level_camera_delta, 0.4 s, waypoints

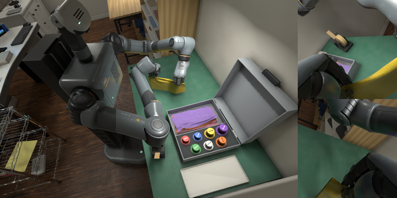R -60 692 679, -1 100 0, 34 0 94, 0, tips 18 45 121, 24 58 124, 6 55 123, -14 43 56. L 87 690 614, 0 100 1, 34 -1 94, 0, tips 18 -45 120, 25 -58 124, 6 -54 123, -14 -42 57. Base. Camera 1599, -11 80 59, 99 13 0

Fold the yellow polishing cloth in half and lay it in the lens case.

R500500501500500500500t504523488i499485494m500487493r500500500 L500500502500500500500t503477488i499516493m500511494r500500500 B500500452
